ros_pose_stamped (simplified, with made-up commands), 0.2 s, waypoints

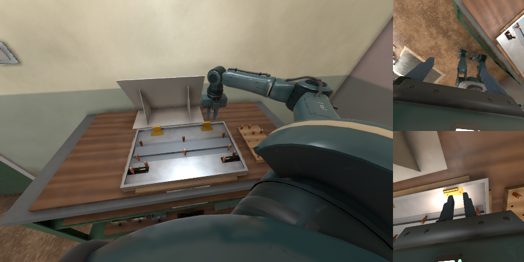R 465 -449 95, 5 0 -100, -51 -86 -3, 22. L 333 249 372, 0 0 -100, 0 -100 0, 110. Base. Head -39 42. Camera 94 -53 486, 58 -47 -67, -63 -78 0
right_pose: {position: {x: 0.4651, y: -0.4488, z: 0.0949}, orientation: {x: -0.965, y: 0.262, z: -0.023, w: 0.007}}
right_gripper: {position: 0.0219}
left_pose: {position: {x: 0.3331, y: 0.2487, z: 0.3719}, orientation: {x: 1.000, y: 0.000, z: 0.000, w: 0.000}}
left_gripper: {position: 0.1100}
base: {forward: 0.0000, left: 0.0000, turn_left: 0.000}
head: {pan: -0.680, tilt: 0.731}

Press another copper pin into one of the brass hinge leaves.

right_pose: {position: {x: 0.4459, y: -0.4625, z: 0.0955}, orientation: {x: -0.965, y: 0.262, z: -0.020, w: 0.006}}
right_gripper: {position: 0.0197}
left_pose: {position: {x: 0.3333, y: 0.2487, z: 0.3718}, orientation: {x: 1.000, y: 0.000, z: 0.000, w: 0.000}}
head: {pan: -0.678, tilt: 0.729}
